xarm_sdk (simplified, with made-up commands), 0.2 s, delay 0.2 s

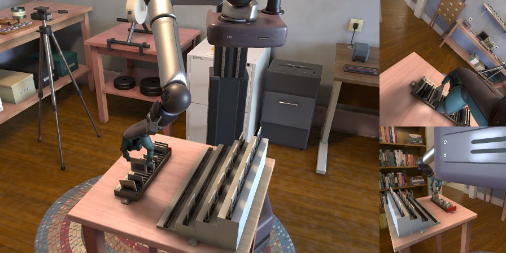R 562 -309 105, 0 0 -100, -27 -96 0, 29, tips 15 16 125, 15 76 125, 6 44 66, -10 42 58, -22 41 53. Base. Camera 1408 -150 720, -86 -1 -51, -2 100 2
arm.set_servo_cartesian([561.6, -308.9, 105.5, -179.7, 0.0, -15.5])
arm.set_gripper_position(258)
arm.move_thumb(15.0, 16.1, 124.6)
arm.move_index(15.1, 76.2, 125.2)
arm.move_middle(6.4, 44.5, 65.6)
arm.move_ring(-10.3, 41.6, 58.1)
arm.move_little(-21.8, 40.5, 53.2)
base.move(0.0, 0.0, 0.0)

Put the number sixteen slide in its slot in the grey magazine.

arm.set_servo_cartesian([558.2, -316.3, 79.5, -179.9, 0.0, -19.5])
arm.set_gripper_position(121)
arm.move_thumb(15.2, 23.1, 123.8)
arm.move_index(15.0, 69.0, 124.5)
arm.move_middle(6.4, 44.6, 65.7)
arm.move_ring(-10.5, 41.9, 57.8)
arm.move_little(-21.2, 40.5, 53.9)
